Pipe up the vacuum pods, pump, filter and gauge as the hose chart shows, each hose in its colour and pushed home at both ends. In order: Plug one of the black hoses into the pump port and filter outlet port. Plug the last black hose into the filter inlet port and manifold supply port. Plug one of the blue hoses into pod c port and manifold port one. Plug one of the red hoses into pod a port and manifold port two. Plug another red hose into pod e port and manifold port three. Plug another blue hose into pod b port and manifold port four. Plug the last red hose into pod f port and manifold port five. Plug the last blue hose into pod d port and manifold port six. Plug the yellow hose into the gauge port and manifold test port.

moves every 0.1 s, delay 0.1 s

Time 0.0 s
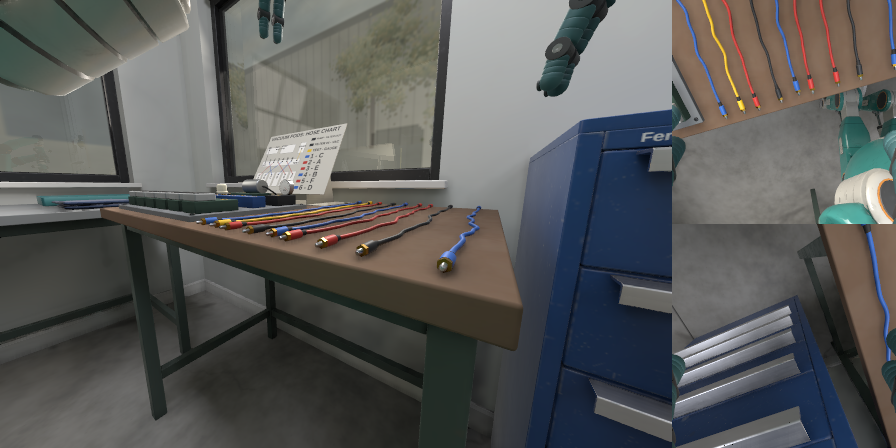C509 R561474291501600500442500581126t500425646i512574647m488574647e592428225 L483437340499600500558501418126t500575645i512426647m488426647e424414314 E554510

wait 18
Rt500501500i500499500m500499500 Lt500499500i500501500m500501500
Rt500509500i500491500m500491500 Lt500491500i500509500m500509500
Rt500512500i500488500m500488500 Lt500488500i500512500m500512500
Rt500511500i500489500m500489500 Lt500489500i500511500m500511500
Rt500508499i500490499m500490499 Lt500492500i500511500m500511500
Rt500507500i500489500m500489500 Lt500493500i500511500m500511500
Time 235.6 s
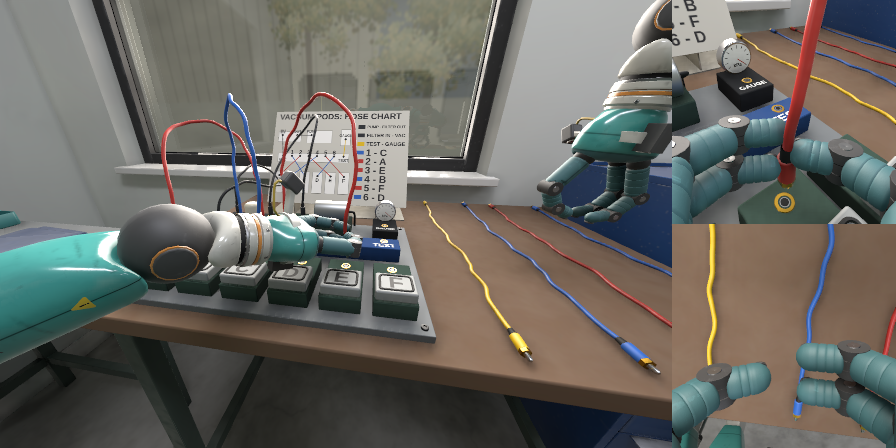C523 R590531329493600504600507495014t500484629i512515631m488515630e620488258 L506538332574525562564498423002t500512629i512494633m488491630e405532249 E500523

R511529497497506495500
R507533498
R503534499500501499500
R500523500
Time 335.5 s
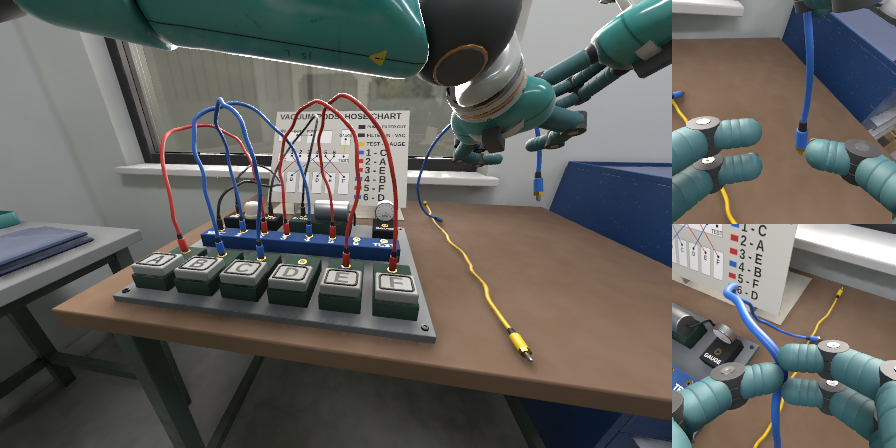C523 R577491351469558576592500538000t500491629i512505631m488505631e627489248 L565507332573541555567474430024t500521630i512479631m488480630e448474289 E500523

hold
hold
hold
hold
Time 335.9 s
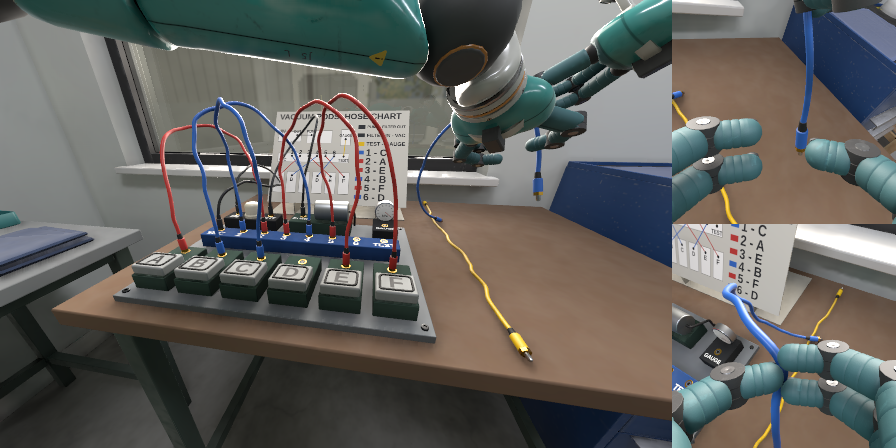C523 R577491351469558576592500538000t500491629i512505631m488505631e627489248 L565507332573541555567474430024t500521630i512479631m488480630e448474289 E500523

Le502489500
L500499500e504475500
L500498501501500500500e507468499
Le508469498
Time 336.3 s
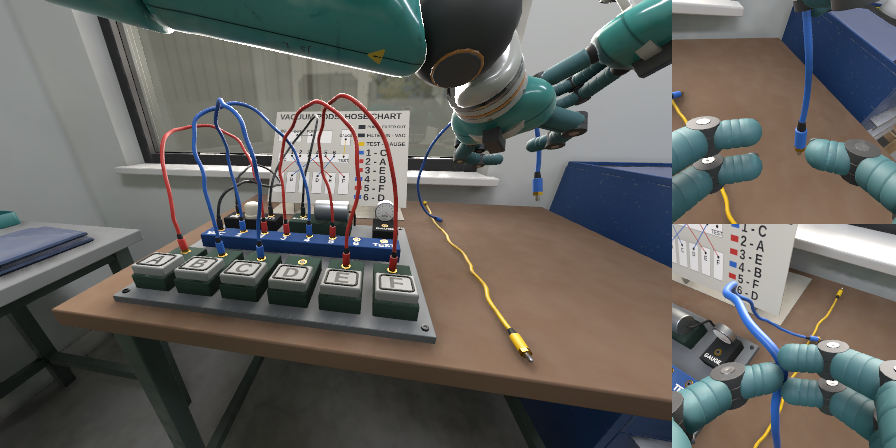C523 R577490351469557576592500538000t500491629i512505631m488505631e627489248 L565507332573541555567474430024t500521630i512479631m488480630e449469289 E500523

L500499500e510470497
L500498500e511471496
Ri500495497 L501498500500500500500e512473494
Le512477494
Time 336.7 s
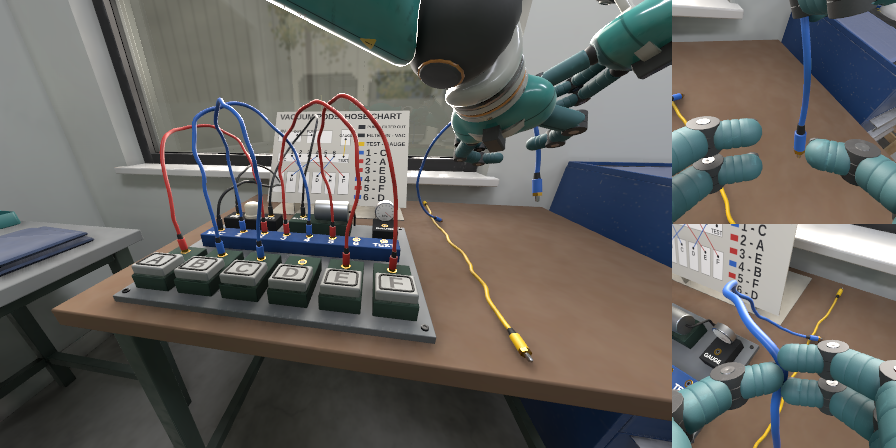C523 R577491351469558576592500538000t500491629i512505631m488505631e627489248 L565507332573541555567474430024t500521630i512479631m488480630e453457287 E500523

Le508485496
hold
hold
hold
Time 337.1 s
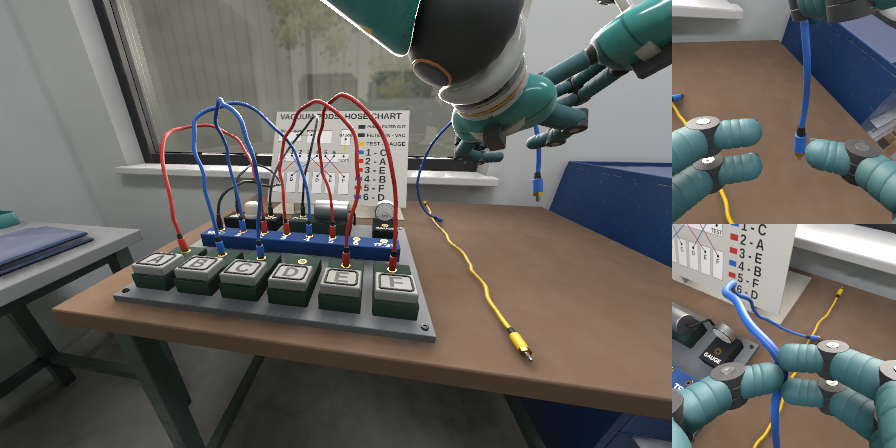C523 R577491351469558575592500538000t500491629i512505631m488505631e627489248 L565507333573541555567474430024t500521630i512479631m488480630e456450286 E500523

hold
hold
L512506500499496500500e515508498
L524513500497492501500e532512494
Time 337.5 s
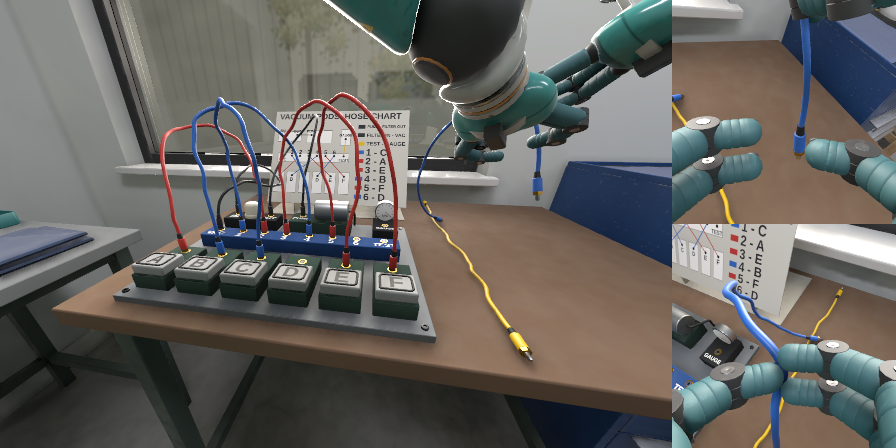C523 R577490351469558576592500538000t500491629i512505631m488505631e627489248 L565507333573541555567474430024t500521630i512479631m488480630e456450286 E500523

Rm500494497 L526515501497491502500e537510491
L523513503498492502500
L518511505499495502500
L515509507499497501500
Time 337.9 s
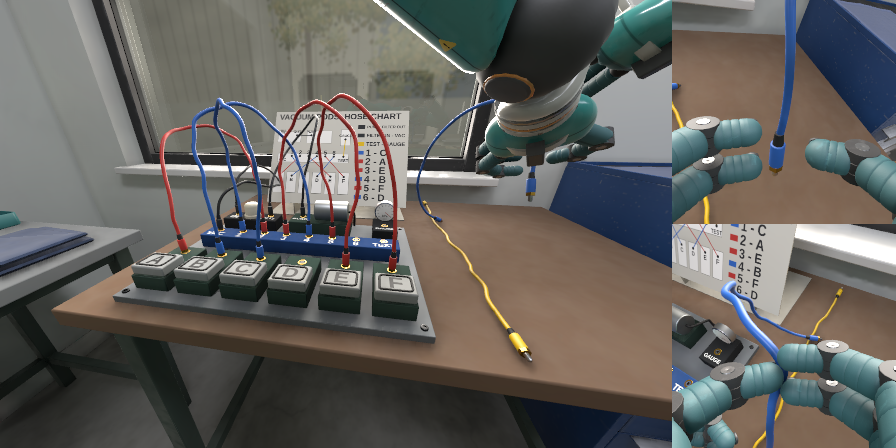C523 R577491351469558576592500538000t500491629i512505631m488505631e627489248 L574513333565544561575474439024t500521630i512479631m488480630e470455282 E500523

L512507508
L509507507
L505504505
hold
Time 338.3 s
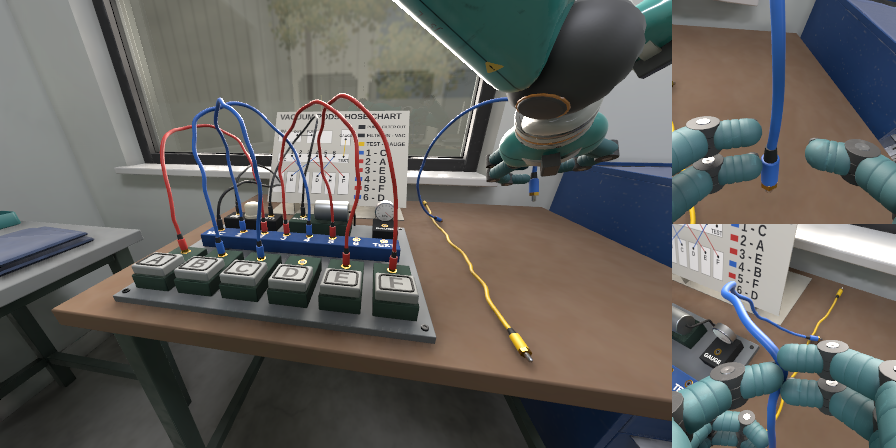C523 R577491351469558576592500538000t500491629i512505631m488505631e627489248 L580516337563546563577474441024t500521630i512479631m488480630e478459280 E500523

hold
hold
hold
hold
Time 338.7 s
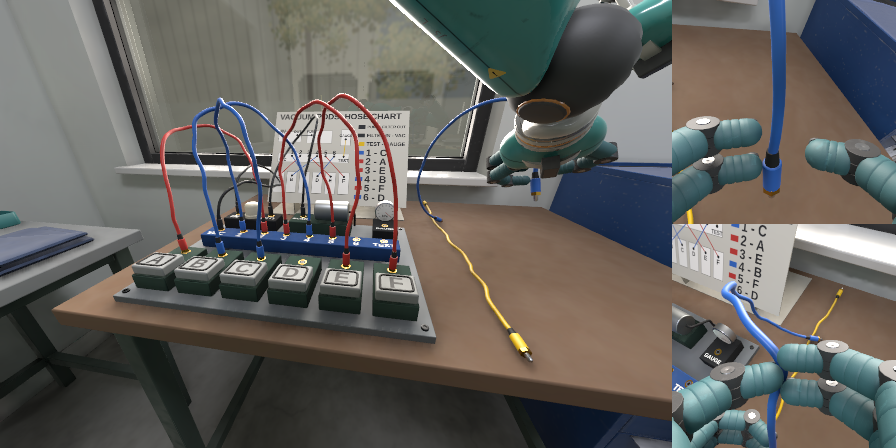C523 R577491351469558576592500538000t500491629i512505631m488505631e627489248 L581517337563546563577474441024t500521630i512479631m488480630e478459279 E500523

hold
hold
hold
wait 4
L498503501
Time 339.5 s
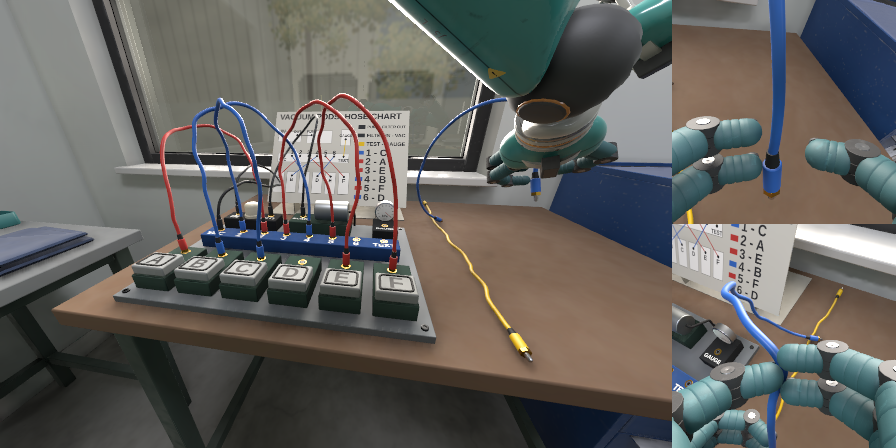C523 R577491351469558576592500538000t500491629i512504631m488505631e627489248 L580517337563546563577474441024t500521630i512479631m488480630e478459279 E500523

L496505502t500496500i500504500m500504500
L497504502499499501500t500495500i500505500m500505500
L499501501t500495500i500505500
L500500500500500500500t500497500i500505500m500505500
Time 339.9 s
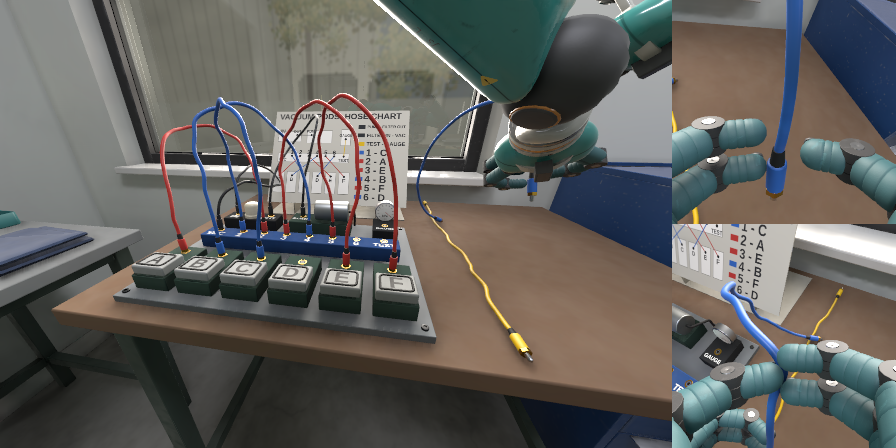C523 R577491351469558576592500538000t500491629i512504631m488505631e627489248 L579518338563546563577474442017t500517630i512483631m488483630e478460280 E500523

Lt500497500i500505500m500505500
L500500500t500497500i500505500m500505500
Lt500497500i500505500m500505500
Lt500496500i500505500m500505500
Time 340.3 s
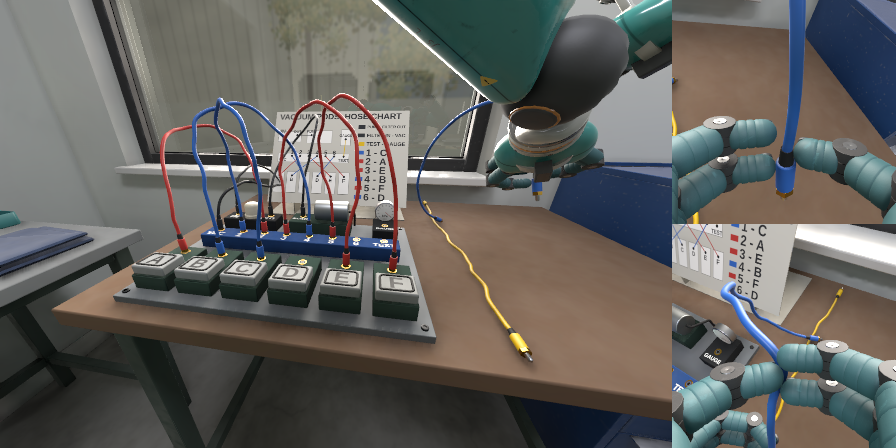C523 R577491351469558576592500538000t500491629i512504631m488505631e627489248 L579518338563546563577474442009t500514630i512488631m488488631e478460280 E500523

Lt500501500i500505500m500501500
Lt500501499i500505500m500499500
Lt500498498i500501499m500502499
Lt500495497i500501498m500504498
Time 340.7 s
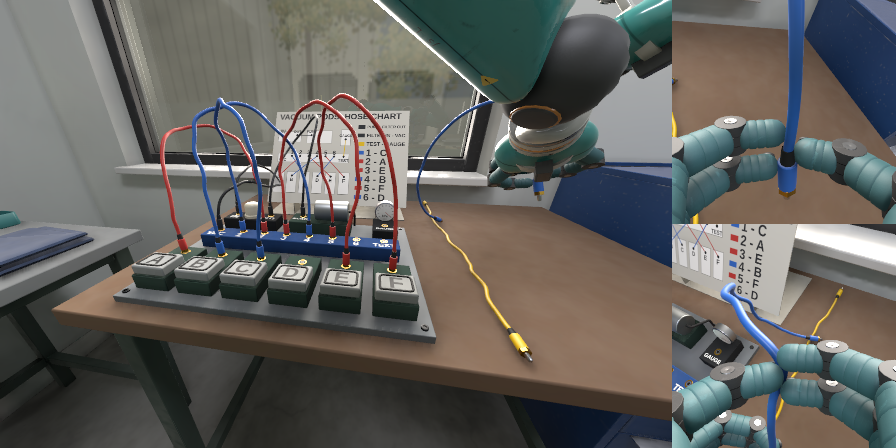C523 R577491351469558576592500538000t500491629i512504631m488505631e627489248 L579518338563546563577474442006t500514630i512493631m488489631e478460280 E500523

hold
hold
hold
Lt500498499i500499500m500502499
